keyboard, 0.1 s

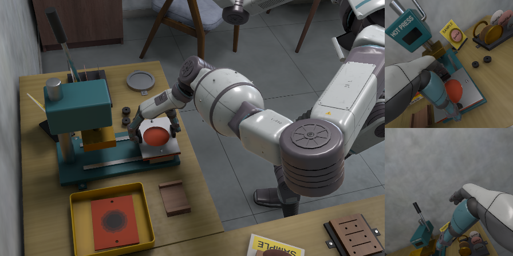R -112 586 1176, -21 41 -89, -96 -25 11, 119, tips 21 -14 152, 30 130 154, 6 130 155. L -31 933 839, 2 100 -1, 96 -1 28, 112, tips 21 12 152, 30 -121 156, 6 -120 154. Camera 1017, 7 73 68, 100 -9 0

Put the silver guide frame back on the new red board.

L> f1 x15
